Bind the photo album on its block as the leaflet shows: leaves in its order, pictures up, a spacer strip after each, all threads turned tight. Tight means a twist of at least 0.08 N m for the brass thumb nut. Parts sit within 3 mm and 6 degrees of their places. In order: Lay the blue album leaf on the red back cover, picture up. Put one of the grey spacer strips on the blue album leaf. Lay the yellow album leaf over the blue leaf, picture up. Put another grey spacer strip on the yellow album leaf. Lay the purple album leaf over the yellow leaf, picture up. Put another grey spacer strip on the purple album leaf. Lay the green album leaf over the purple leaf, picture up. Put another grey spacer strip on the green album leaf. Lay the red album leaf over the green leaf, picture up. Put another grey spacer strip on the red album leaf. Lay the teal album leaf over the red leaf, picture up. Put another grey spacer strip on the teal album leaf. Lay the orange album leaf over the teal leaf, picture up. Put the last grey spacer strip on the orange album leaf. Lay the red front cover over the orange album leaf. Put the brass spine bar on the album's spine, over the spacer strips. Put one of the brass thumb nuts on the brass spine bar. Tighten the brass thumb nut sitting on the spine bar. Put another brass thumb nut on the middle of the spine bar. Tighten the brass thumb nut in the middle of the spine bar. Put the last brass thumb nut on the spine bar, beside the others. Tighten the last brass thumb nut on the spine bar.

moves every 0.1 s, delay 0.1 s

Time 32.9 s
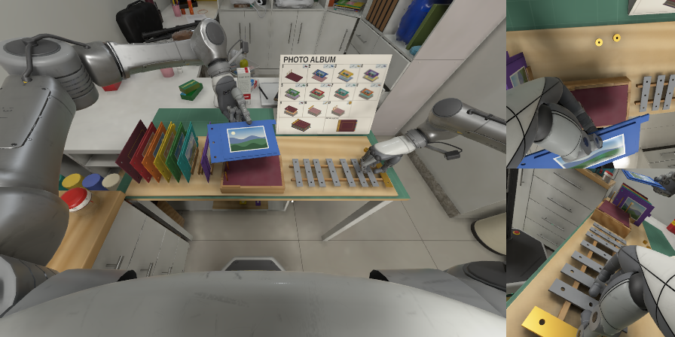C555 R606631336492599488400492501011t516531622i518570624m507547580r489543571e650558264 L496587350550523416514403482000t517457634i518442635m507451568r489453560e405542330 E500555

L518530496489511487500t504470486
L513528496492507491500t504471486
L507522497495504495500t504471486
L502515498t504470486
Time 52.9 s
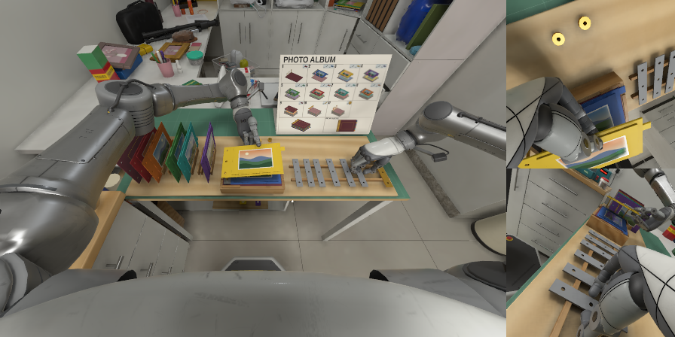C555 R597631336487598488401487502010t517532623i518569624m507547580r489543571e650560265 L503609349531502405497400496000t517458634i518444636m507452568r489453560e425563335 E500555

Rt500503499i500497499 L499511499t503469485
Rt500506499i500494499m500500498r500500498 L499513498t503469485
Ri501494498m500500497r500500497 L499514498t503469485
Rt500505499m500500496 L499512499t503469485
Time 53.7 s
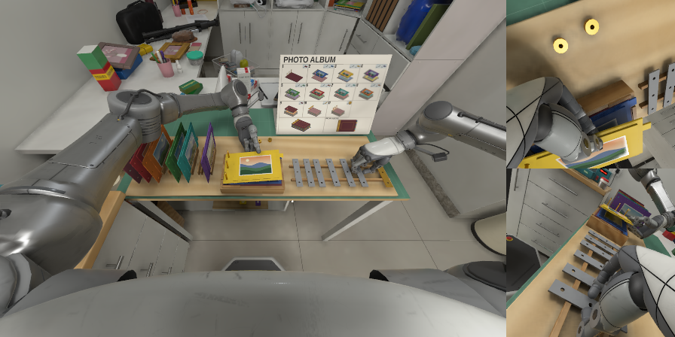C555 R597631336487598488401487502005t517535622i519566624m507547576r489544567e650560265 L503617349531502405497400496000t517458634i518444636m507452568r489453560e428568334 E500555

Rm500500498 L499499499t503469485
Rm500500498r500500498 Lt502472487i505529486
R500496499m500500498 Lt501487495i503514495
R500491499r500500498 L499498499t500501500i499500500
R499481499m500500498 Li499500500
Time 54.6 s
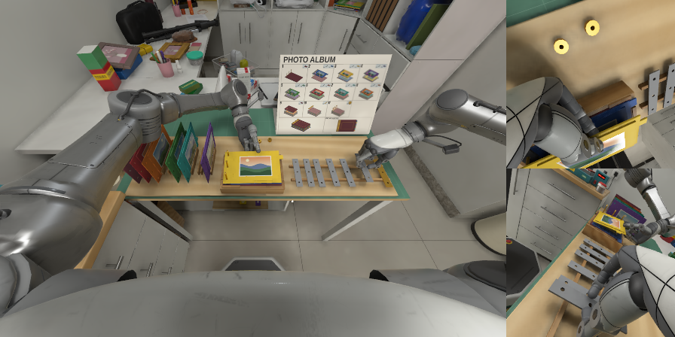C555 R596621336487598488401487502006t517535622i519566624m507548570r489546562e651554264 L503617349531502405497400497000t517461634i518441637m507452568r489453560e428568334 E500555

R465454498e498486510 L491497512t499507500i498488498m500501506r500502505
R450466498e496495517 L491496513t499504500i498486497r500501506
R441480499t500505498m500500499r500501499e494506524 L492495511501499500500t500501500i499493498m500501508r500501506
R436493498t500507498i501492496 L495496506t500498500i500501501r500501505
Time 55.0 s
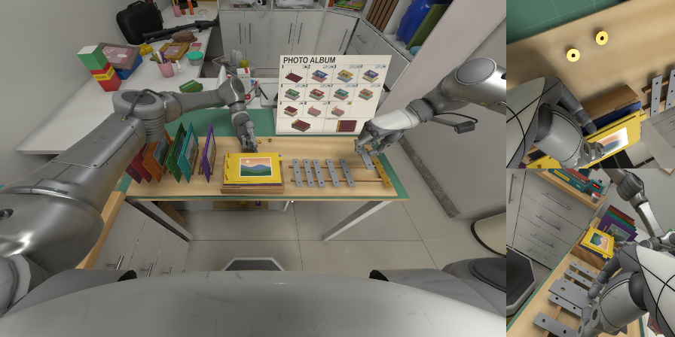C555 R584603336488599488401488502006t517535622i519566624m507548569r489546562e650548266 L500617354532502405497400497008t516467634i516432635m507453573r489455565e430568335 E500555

R434497498t500508498i501491496 Li500505501m500500505r500502504
R434499498501500501500t501508498i502490496m500500499r500500499 Lr500501503
R434499498t501508498 Lt500499500m500499502
R433499498t500508498i501491496e477520542 Lr500500501
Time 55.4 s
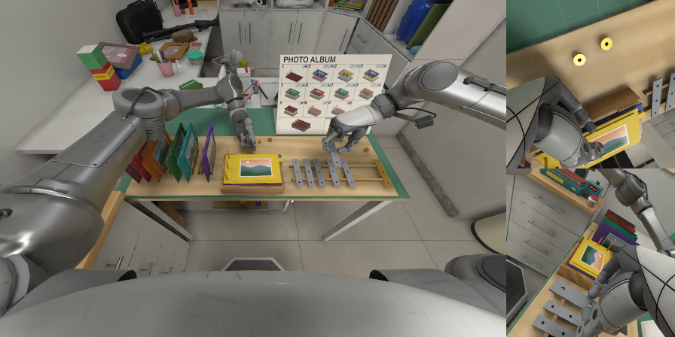C555 R558601335488598488401488501005t517536622i518566624m507548568r489547561e646554278 L499615356532503405497400496006t516465634i517433635m507453579r489456570e431567335 E500555

R433499498t500507498i501492496e474518543 Li500501500
R433500498t500506498i501493496
R433500498502500501500t500505499i501494497
R433499498t500504499
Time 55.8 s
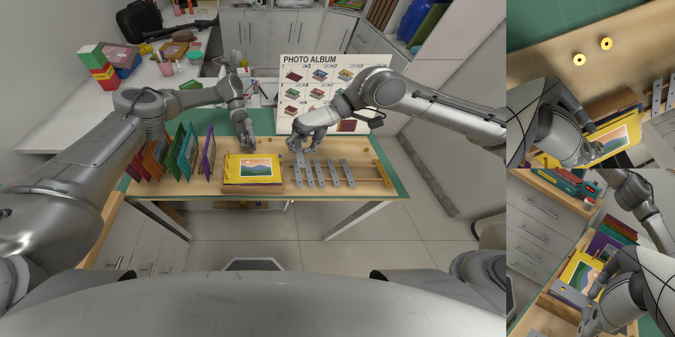C555 R531601335488598488401488501005t517536622i518566624m507548568r489546560e635561296 L499615356532503405497400496005t516465634i517434635m507453580r489456571e431567335 E500555

R434499498t500505499
R434500498t500504499
R433500498t500504499m500500501
R439501498t500504499i501495498r500500501
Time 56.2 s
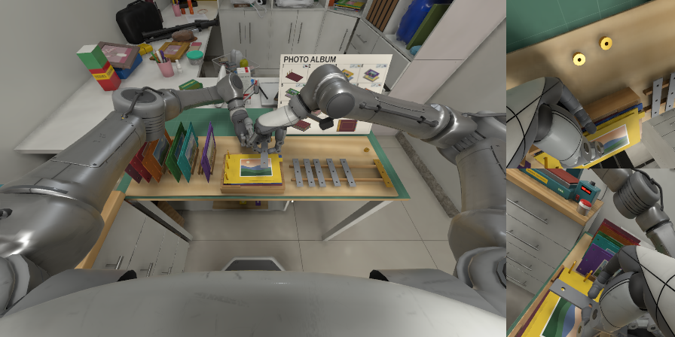C555 R504601335488599489401488501006t517535622i518566624m507548568r489546560e617568314 L499615356532503405497400496005t516465634i517434635m507453580r489456571e431567335 E500555

R447503498t500504499
R459506498t500504499m500500501
R469509498502500501500t500504499m500500501r500499501
R480511499t500504499
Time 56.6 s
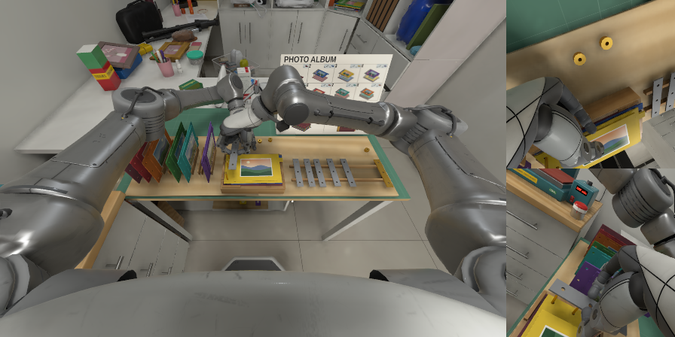C555 R483602334488599489401488501006t517535622i518566624m507548569r489546561e599572325 L500615356532503405497400496005t516465634i517434635m507453580r489456571e431567334 E500555

R490510499t500504499m500500501r500499501
R496506499t500503499
R499502499t500503499m500500501r500500501
hold
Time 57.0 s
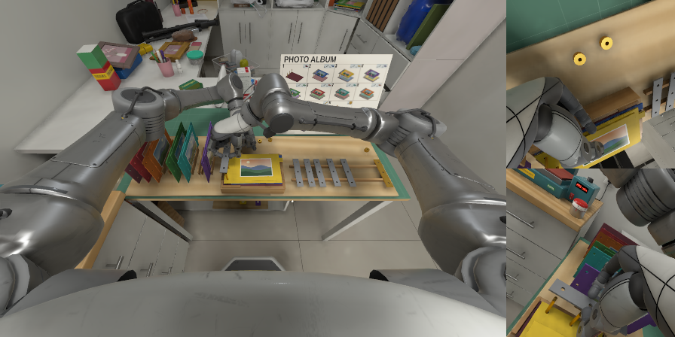C555 R477606334487599490401487501006t517535622i518566624m507548570r489545562e594575326 L499615356532503405497400496005t516465634i517434635m507453580r489456571e431567334 E500555

hold
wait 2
R501500499
L501499499
hold
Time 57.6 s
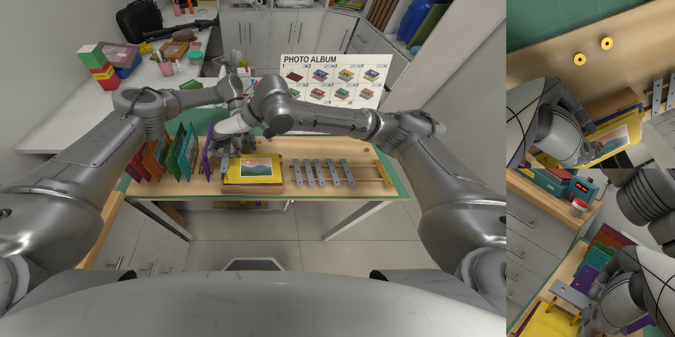C555 R478606334487599490401487501006t517535622i518566624m507548571r489545563e594575326 L499615356532503405497400496005t516465634i517434635m507453580r489456571e431567335 E500555

Rt500504499
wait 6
R500500499
R500502499
R500504498500499499500
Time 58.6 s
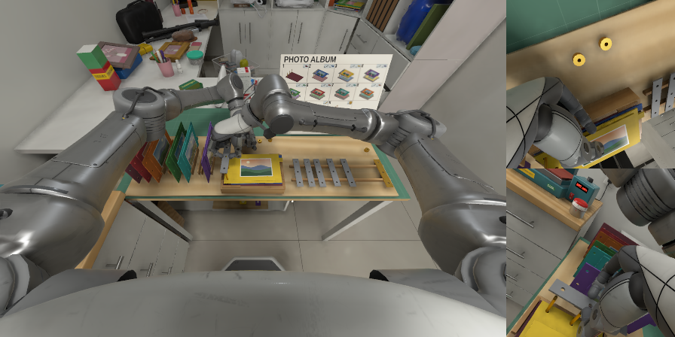C555 R478606334487599490401487501006t517535622i518566624m507548571r489545563e594575326 L500615356532503405497400496005t516465634i517434635m507453580r489456571e431567335 E500555

R500506498500498499500
R500506498500497500500
R500507498500498500500
R500507498
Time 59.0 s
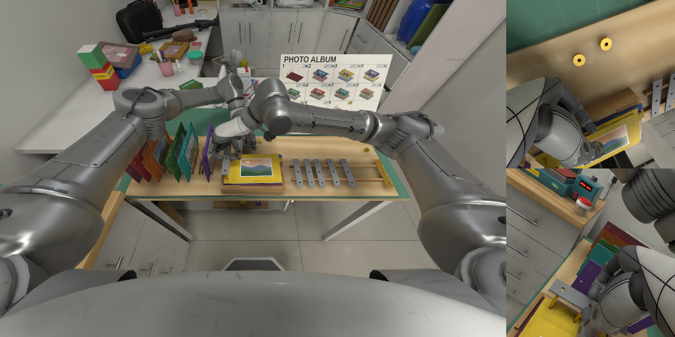C555 R478609334488599490401487498006t517535622i518566624m507548571r489545563e594576325 L500615356532503405497400496005t516465634i517434635m507453580r489456571e431567335 E500555

R500505499
R500503499
hold
hold
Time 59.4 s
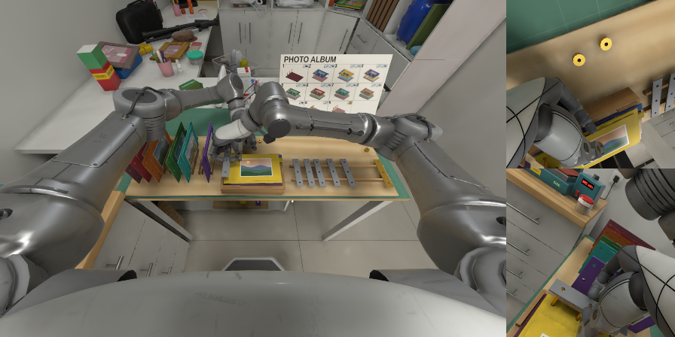C555 R478611334488599490401488497006t517535622i518566624m507548571r489545563e594577325 L500615356532503405497400496005t516465634i517434635m507453580r489456571e431567335 E500555

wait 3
R500502499500499500500
R500505499
R500509498
R500512498
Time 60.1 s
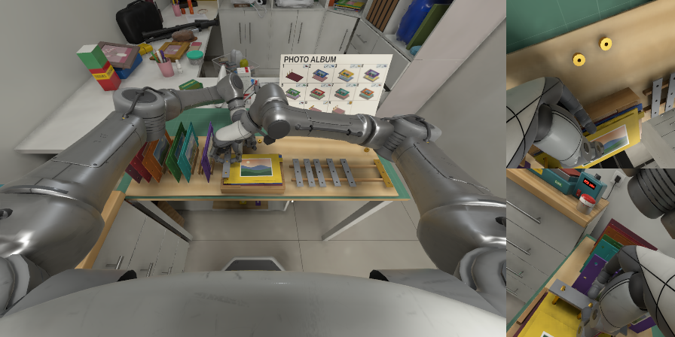C555 R478613334488599490401488497006t517535622i518566624m507548571r489545563e593578325 L500615356532503405497400496005t516465634i517434635m507453580r489456571e431567335 E500555

R500513499
R499512500500500500500
R499511499
R500508498 L499500498
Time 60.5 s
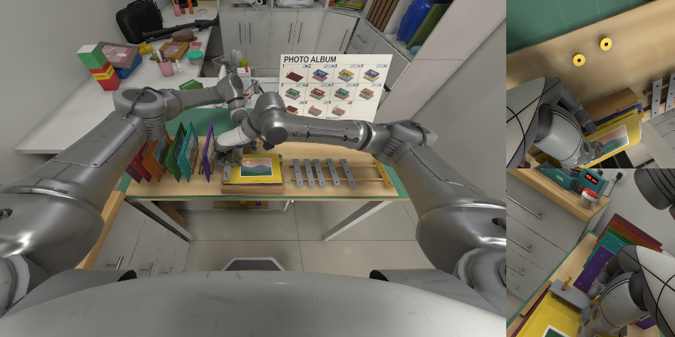C555 R478618334488599489401488497006t517535622i519566624m507548571r489545563e593581324 L500615356532503405497400496005t516465634i517434635m507453580r489456571e431567335 E500555

R500504499
hold
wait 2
Rt500502499i500498499
Rt500501500i500499500
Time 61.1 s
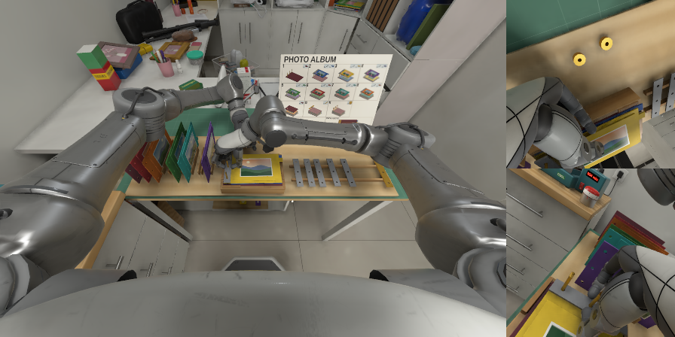C555 R478620334488599489401488497006t517535622i519566624m507548571r489545563e593583323 L500616356532503405497400496005t516465634i517434635m507453580r489456571e431567335 E500555

Rt500499500i500501500
Ri500501500
Rt500498500i500502500
Rt500498500i500502500
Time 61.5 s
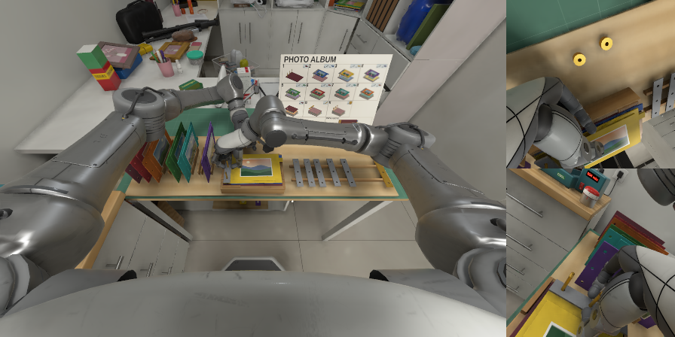C555 R478620334488599489401488497007t517534622i518567624m507548571r489545563e593583323 L500616356532503405497400496005t516465634i517434635m507453580r489456571e431567335 E500555

Rt500497500i500503500m500500502r500499502
Rm500499505r500499505
Rm500500506r500499506
Rm500500506r500499505
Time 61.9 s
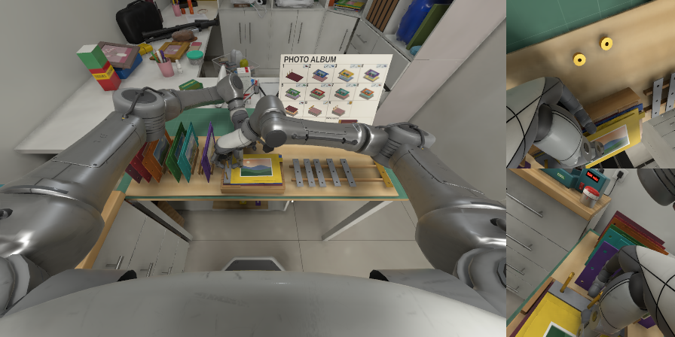C555 R478620334488599489401488497011t517532622i518570624m507548573r489545565e593583323 L500616356532503405497400496005t516465634i517434635m507453580r489456571e431567335 E500555

Rm500500505r500499503
R500498499r500499502
R500495498
R500491498r500500501
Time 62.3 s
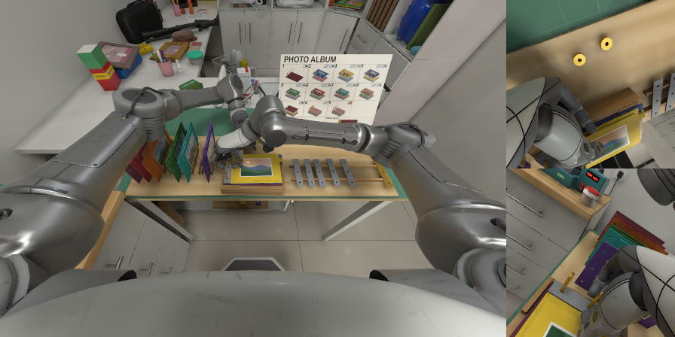C555 R478620334488599489401488497011t516531622i518570624m507547579r489543570e593583323 L500616356532503405497400496005t516465634i517434635m507453580r489456571e431567335 E500555

R500482499
R500471499
R508463499 L499493500502498502500
R522458500 L497485501505495505500
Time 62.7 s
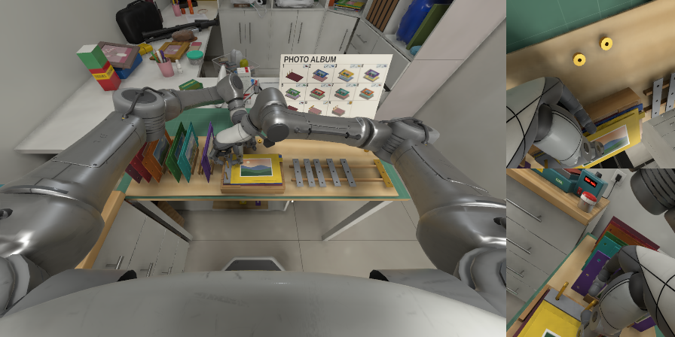C555 R478613333488599489401488497011t516531622i518570624m507547580r489543571e593579325 L500616356532503405497400496005t516465634i517434635m507453580r489456571e431567334 E500555

R539465500499501500500 L494473504509492508500
R553482500 L492463506511488510500e472457501
R562496500499502500500 L490454508514485513500
R565502500499502500500 L489447509517482516500
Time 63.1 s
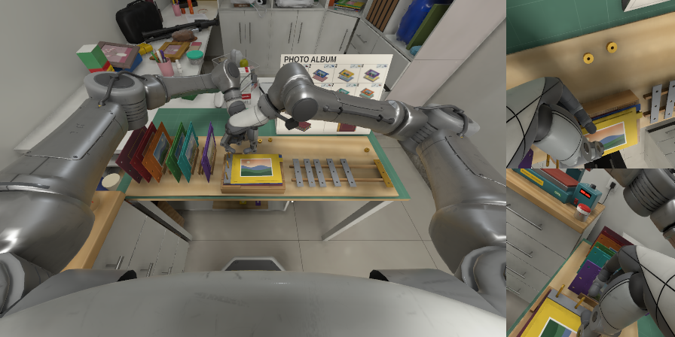C556 R492600334488599489401487498011t516531622i518570624m507547580r489543571e606569321 L498607358541516410508401486005t516465634i517434635m507453580r489456571e422555335 E500555

R565504500 L487448508518481518500
R564506500498501499500e546487459 L484455505519480518500
R565508501e541486458 L481467501519480518500
R564509501499501499500e537486457 L478476497518480518500
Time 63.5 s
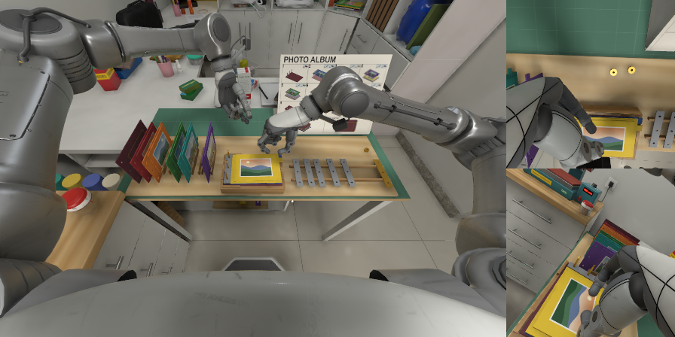C555 R518601334487598489401487500011t516531622i518570624m507547580r489543571e628565304 L493589362555549432537413468005t516465634i517434635m507453580r489456571e409530331 E500555

R564511501499501499500 L477484494518481518500
R563513501 L476490492518481518500
R563515501 L475495491518481518500
R563516501 L474500490518480519500
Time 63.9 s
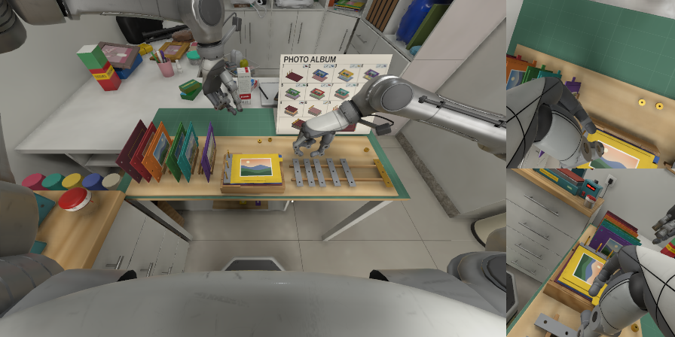C555 R544605335486598489401487502011t516531622i518570624m507547580r489543571e642560286 L484582362554576465566435462005t516465634i517434635m507453580r489456571e403511322 E500555

R562517501 L474503489518480519500
R562519500 L474504488518480519500e519470492
R557521500 L475506488518480519500e526473495
R548522500 L475508489518480519500
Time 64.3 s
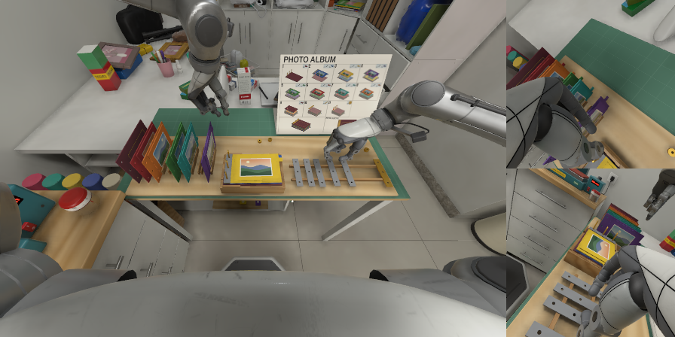C555 R569612336486598488401487502011t516531622i518570624m507547580r489543571e648556272 L473584360538593500589464472005t516465634i517434635m507453580r489456571e405497317 E500555

R535523500 L476511490517481518500
R523521500e500503499 L479514491515484516500
R512517499e499503502 L483518493511487513500
R505510499e499504502 L488520495507491509500
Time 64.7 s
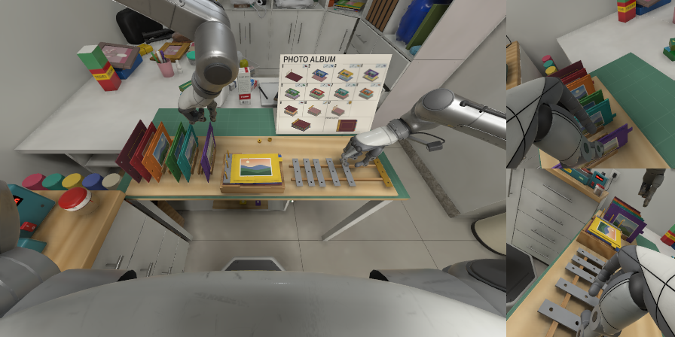C555 R585621336486598488401487502011t516531622i518570624m507547580r489543571e649556268 L462588357512595530599491491005t516465634i517434635m507453580r489456571e416491317 E500555

R501505499e499507501 L493518496504495506500
Re499504502 L497513497
L499507498500499501500
hold
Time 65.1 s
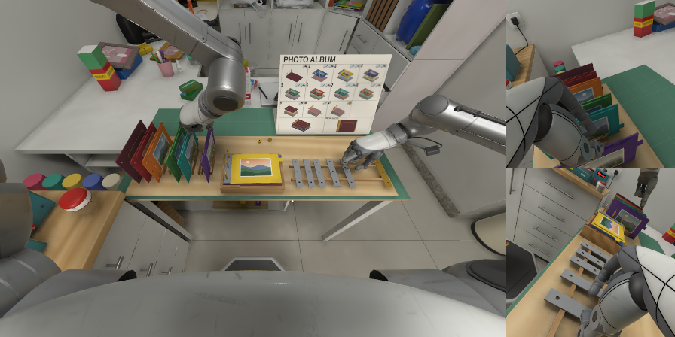C555 R586625336487598488401487502011t516531622i518570624m507547580r489543571e650557267 L459595356500593538600500499005t516465634i517434635m507453580r489456571e424494321 E500555

hold
R499499499
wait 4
R498499499
hold
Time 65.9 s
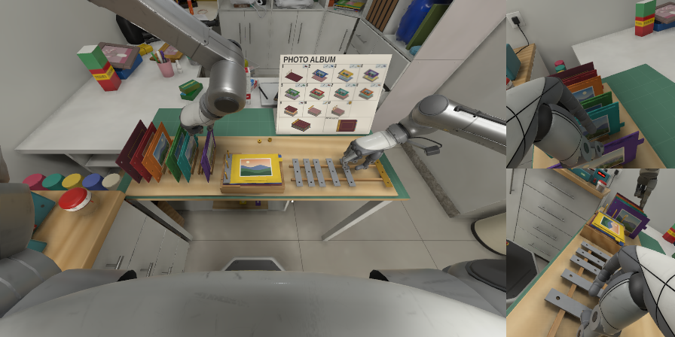C555 R586625336487598488401487502011t516531622i518570624m507547580r489543571e650557267 L459596356500593538600500500005t516465634i517434635m507453580r489456571e424494321 E500555

hold
hold
R499503499 L500503499500500501500
R499507499 L501508499500500502500
R499511499 L502512499500500502500
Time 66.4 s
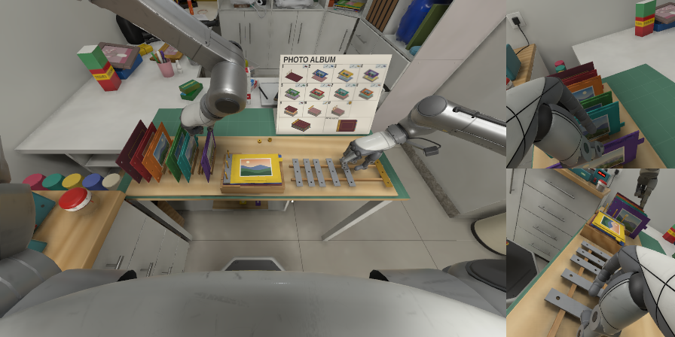C555 R586626336487598488401488502011t516531622i518570624m507547580r489543571e650558268 L459597356499593537600501500005t516465634i517434635m507453580r489456571e425495322 E500555

R499511500 L501513499500500502500
R499509500 L500513498
R499506499 L499512498
L499510498
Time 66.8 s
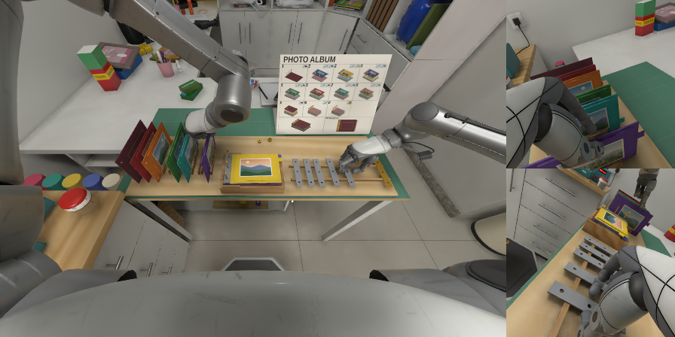C555 R586630336487598488401487502011t516531622i518570624m507547580r489543571e649560268 L459602356497593537600504500005t516465634i517434635m507453580r489456571e429498324 E500555

R499500499 L499507499
L499503499
hold
hold
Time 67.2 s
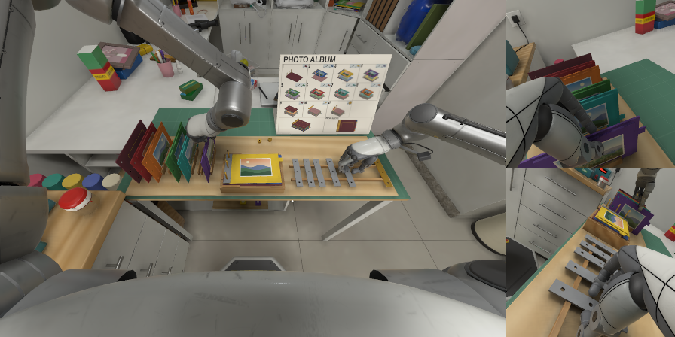C555 R586631336487598488401487502011t516531622i518570624m507547580r489543571e649561268 L459605356497593537600504500005t516465634i517434635m507453580r489456571e429501326 E500555

hold
Rt501504500i500496500 Lt500497500i500502500
Rt500503499i500497499 Lt501495500i501504500
Rt501510497i501491496m500500498r500500498
Rt500502500i500498500m500500501r500500501 Lt501495500i501504500
Rt500504499i500496499m500499500r500501500 Lt501496500i500504500
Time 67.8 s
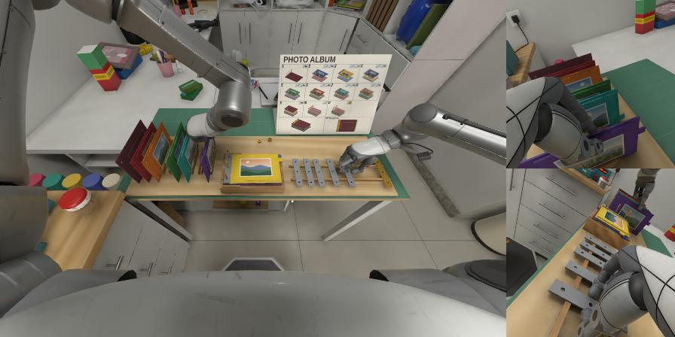C555 R586631336487598488401487502006t517535622i519567623m507547579r489543571e649561268 L459605356497593537600503500000t517461634i517437635m507453580r489456571e429501326 E500555

Rt501511497i502489496m500500498r500501498 Lt501496500i500504500
Rt501516494i503484492m500500496r500500497 Lt500496499i500504499
Rt501514495i503486493r500500497 Lt502484494i503515494m500500498r500500498
Rt501513495m500500497r500500497 Lt503474488i505525488m500500496r500500497
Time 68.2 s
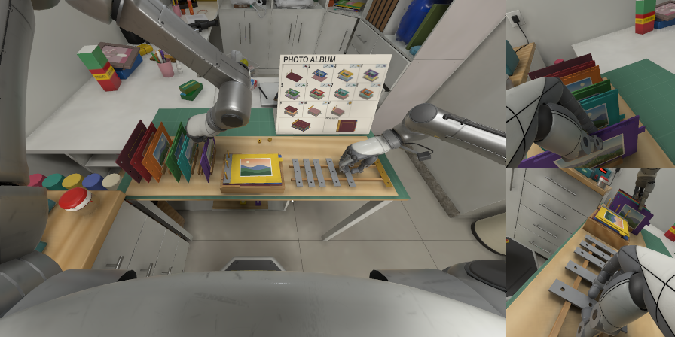C555 R586631336487598488401487502006t517535622i519567624m507547577r489544569e649561268 L459605356497593537600503500000t517458635i517440636m507453580r489456571e429501326 E500555

Rt501512496i502487494m500500497r500500497 Lt503470485i505528485r500500497
Rt501511496m500500497r500500497 L499494499t503470486i505529485m500500497r500500497
Rt501511497i501488495m500500497r500501497 L499486499t503471486m500500497r500500497
Rt501511497m500500497r500501497 L500473499t503471486m500500497r500500497
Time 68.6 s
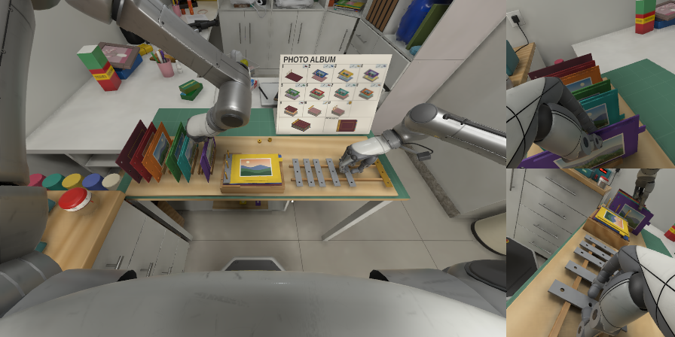C555 R586631336487598488401487502006t517535622i519567624m507547573r489544565e649561268 L459604356497593537600504500000t517456634i518441635m507453576r489456568e429500326 E500555

Rt501510497i502489495m500500497r500501497 L500461499t503471486m500500497r500499497
Rt501510497m500500497r500501497 L499449499t503471486m500500497r500499497
Rt501509497i502490496m500501497 L499440499t503471486m500500497r500499497e487467475
Rt500508497i501491496r500501498 L501438499498502498500t503471486m500500497r500499497e484468472
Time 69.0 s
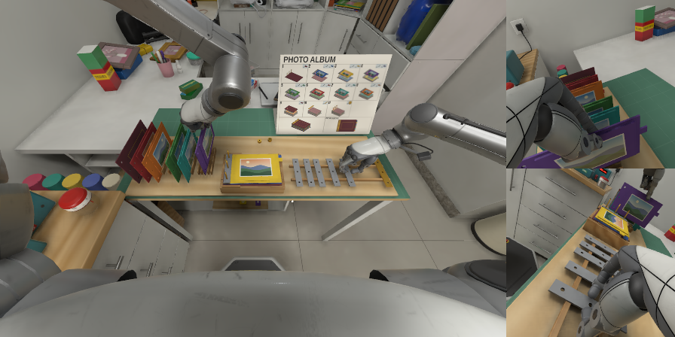C555 R586631336487598488401487502006t517535622i519567624m507547570r489545562e649561268 L460590356497593537600503500000t517456634i518441635m507452572r489455564e425491320 E500555

Rt500507498i501492496m500501499 L505441499495505495500t503471486m500500497e478474473
Rt500507498 L508455499491509491500t503471486m500499498r500499498
Rt500507498 L513475499487514486500t503471486m500499498r500499499
Rt500507498 L516493499484518482500t503471486
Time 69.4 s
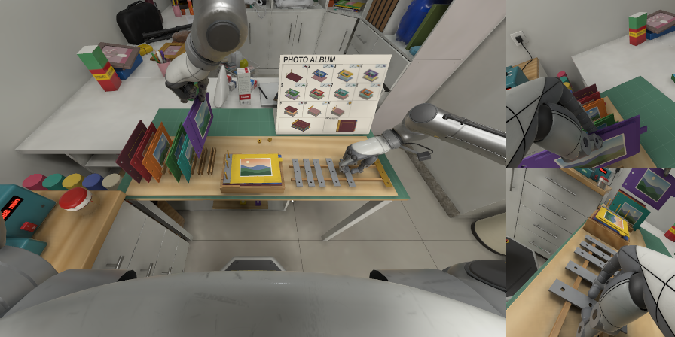C555 R586631336487598488401487502006t517535622i518567624m507548568r489546560e649561269 L462567356506595531600496493000t517456634i518441635m507452569r489454561e416481309 E500555

Rt500507498 L517503499483519481500t503471486
Rt500507498 L517509500482518481500t503471486
Rt500507498 L518512500482518481500t503471486
L519515499483519481500t503471486
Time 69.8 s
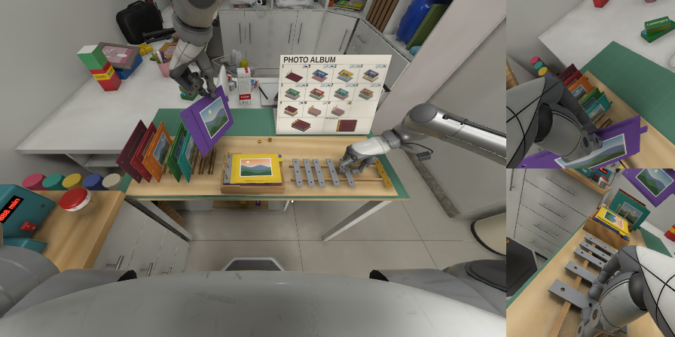C555 R586631336487598488401488502006t517535622i518567624m507548568r489546560e649561268 L471566354534594503591468473000t517456634i518441635m507451568r489454560e403488309 E500555

L519517499483519480500t503471486
L519518499482518480500t503471486
L519519500482518480500t503471486
L520520499483518481500t503471486
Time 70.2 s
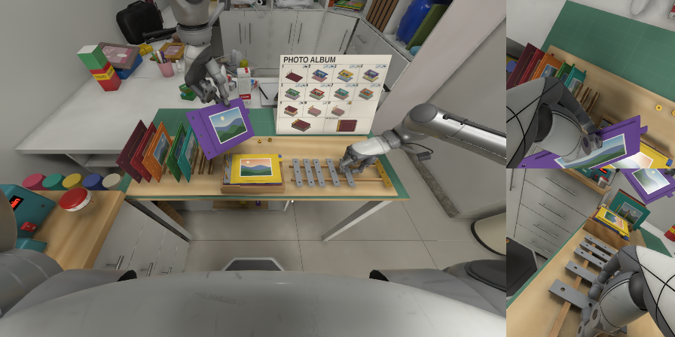C555 R586631336487598488401488502006t517535622i518567624m507548568r489546560e649561268 L480572353553579469570439463000t517456634i518441635m507451568r489454560e397502315 E500555

L521522499483518481500t503471486e506545522
L522523499482518480500t503471486e511548523
L522524498482518480500t503471486
L523526497482518481500t503471486
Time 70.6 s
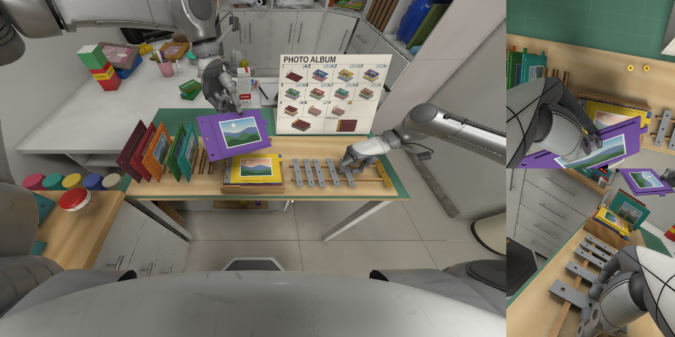C555 R586631336487598488401488502006t517535622i518567624m507548568r489546560e649561268 L489579352558552438541415467000t517456634i518441635m507451568r489454560e399519324 E500555

L523529497482518481500t503471486
L522530497483516482500t503471486
L519531497486514484500t503471486
L515529497489511488500t503471486
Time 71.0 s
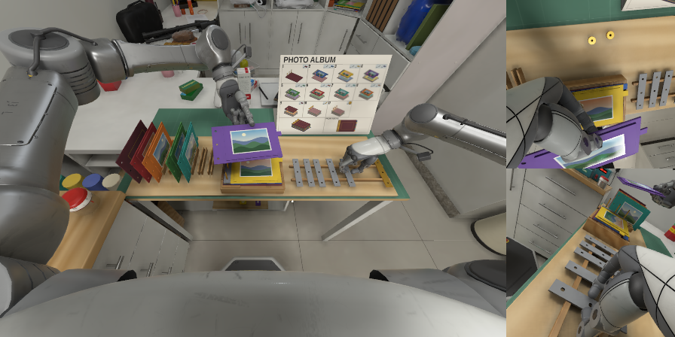C555 R586631336487598488401488502006t517535622i518567624m507548568r489546560e649561268 L498589350548519415510402484000t517456634i518441635m507451568r489454560e409542332 E500555

L511527497492508491500t503471486
Rt500507498 L507522497495505495500t503471486
L502516498t503471486
Rt500507498 L500509498t503471486
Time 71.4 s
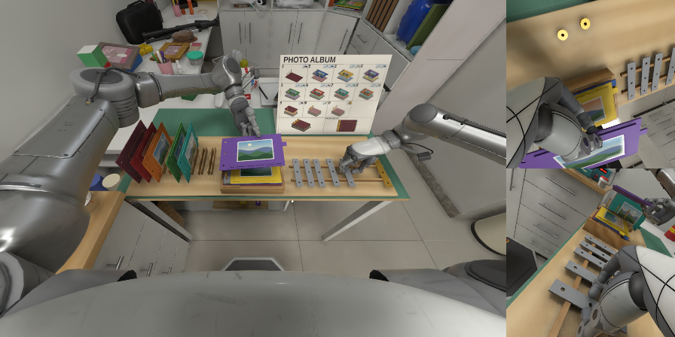C555 R586631336487598488401488502006t517535622i518567624m507548568r489546560e649561268 L503599350538502408495400496000t517456634i518441635m507451568r489454560e420557335 E500555

Rt500507498 Lt503471486
Rt500507498 L499500498500500499500t503471486
Rt500507498 L499499499t503471486
Rt500507498 Lt503471486
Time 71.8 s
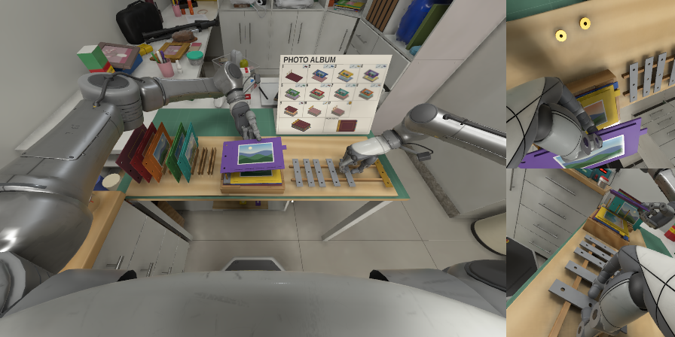C555 R586631336487598488401488502006t517535622i518567624m507548568r489546560e649561268 L503602349538501407495400496000t517456634i518441635m507451568r489454560e420559335 E500555

Rt500507498 Lt503471486
Rt500507498 Lt503471486
Rt500507498 Lt503471486
Rt500507498 Lt503471486
Rt500507498 Lt503471486
Rt500507498 L499500499t503471486
Rt500507498 L499503498499500501500t503471486
Rt500507498 L500506497t503471486
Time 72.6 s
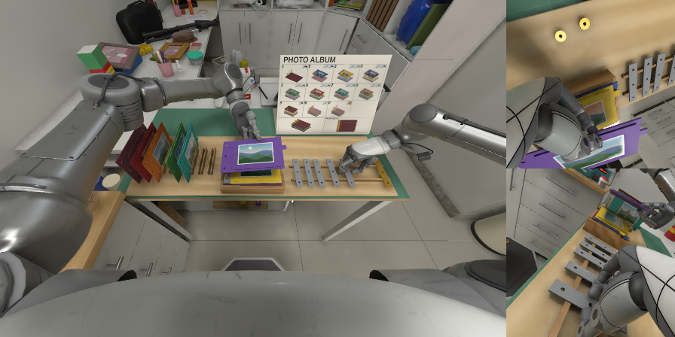C555 R586631336487598488401487502006t517535622i518567624m507548568r489546560e649561268 L503602349538501407495400496000t517456634i518441635m507451568r489454560e420559335 E500555

Rt500507498 L500508497499500500500t503471486
Rt500507498 L499508497499500500500t503471486
Rt500507498 L499508498t503471486
Rt500507498 L499507499t503471486
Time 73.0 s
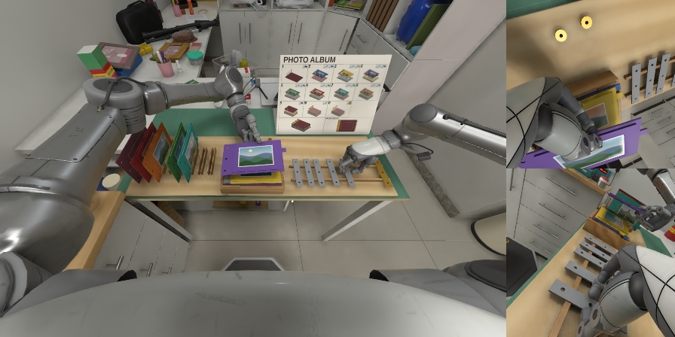C555 R586631336487598488401487502006t517535622i518567624m507548568r489546560e649561268 L503605349538500407495400498000t517456634i518441635m507451568r489454560e421561334 E500555

Rt500507498 L499505499t503471486
Rt500507498 L499503499t503471486
Rt500507498 Lt503471486
Rt500507498 Lt503471486
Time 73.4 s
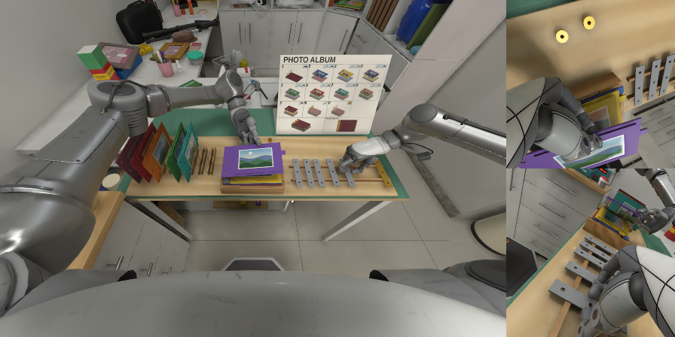C555 R586631336487598488401487502006t517535622i518567624m507548568r489546560e649561268 L503608349538500407495400498000t517456634i518441635m507451568r489454560e422562334 E500555

Rt500507498 Lt503471487
Rt500507498 Lt503471487
Rt500507498 Lt503471486
Rt500507498 Lt503471486
Rt500507498 Lt503471486
Rt500507498 Lt503471486
Rt500507498 L499501499t503471486
Rt500507498 L499505498499500499500t503471486
